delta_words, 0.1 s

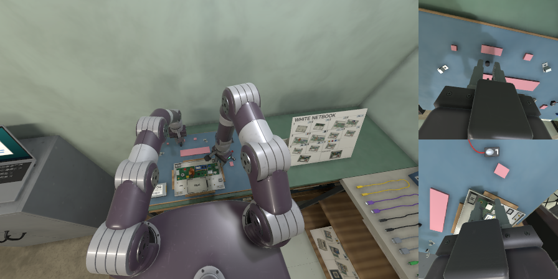R 62 782 405, -1 100 0, 72 0 -69, 30. L -178 798 554, -1 100 0, 99 1 15, 24. Base. Camera 853, 0 82 58, 100 0 0

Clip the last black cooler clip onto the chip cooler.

R right 63 away 31 cw 22 tipright 1 L right 0 B500500500
